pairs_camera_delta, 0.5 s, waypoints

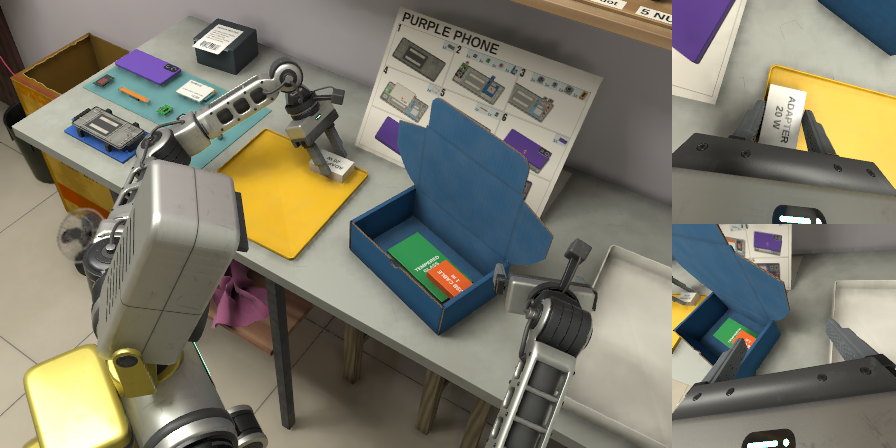R 313 83 1025, 17 -21 96, 98 15 -13, 110. L -6 -133 1407, 45 78 44, -52 63 -58, 53. Base. Camera 973, 1 -68 -73

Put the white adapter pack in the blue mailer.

R: position x=+0 y=+0 z=+0 | L: position x=+0 y=+0 z=+0 grip=-4 | base forward=+0 left=+0 turn_left=+0.0
